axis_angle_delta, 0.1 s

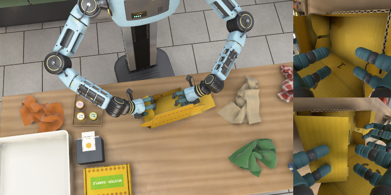R 478 -90 111, -1 70 -72, -1 72 70, 36, tips 19 -26 110, 19 26 111, -19 26 111, -19 -26 111. L 476 35 79, -3 -73 -68, -4 68 -73, 36, tips 19 26 111, 19 -26 111, -19 -26 111, -19 26 111. Base. Camera 863 -200 1411, -32 7 -94, 27 96 -2

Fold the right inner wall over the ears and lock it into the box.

right position: 0.0 0.2 0.0; rotation: 1.00 -0.06 0.01 0.8; gripper: 3.7; thumb: 0.0 -0.1 0.0; index: 0.0 0.0 0.0; middle: 0.0 0.0 0.0; ring: 0.0 -0.1 0.0
left position: -0.2 -0.1 -0.6; rotation: -0.95 0.09 0.29 1.4; gripper: 3.8; thumb: -0.1 0.4 0.2; index: 0.0 0.0 0.0; middle: 0.0 0.0 0.0; ring: 0.0 0.6 0.1
base: 0.0 0.0 0.0
